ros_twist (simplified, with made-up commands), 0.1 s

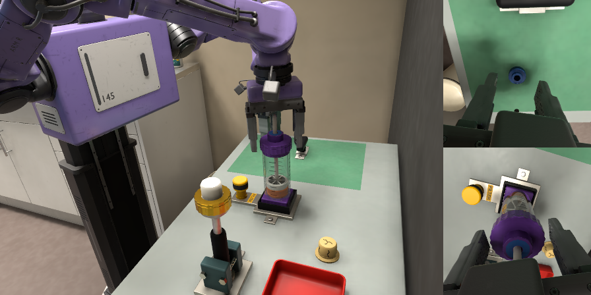R 510 45 156, 0 0 -100, 78 62 0, 77. L 355 286 45, 1 0 -100, 2 -100 0, 49. Base. Camera 798 -452 436, -59 68 -44, 79 61 -11

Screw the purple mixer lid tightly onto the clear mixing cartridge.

right_twist: {linear: {x: -0.003, y: 0.000, z: 0.001}, angular: {x: 0.00, y: 0.01, z: 2.14}}
right_gripper: {position: 0.077}
left_twist: {linear: {x: 0.000, y: 0.000, z: 0.000}, angular: {x: 0.00, y: 0.00, z: 0.00}}
left_gripper: {position: 0.049}
cmd_vel: {linear: {x: 0.000, y: 0.000}, angular: {z: 0.00}}
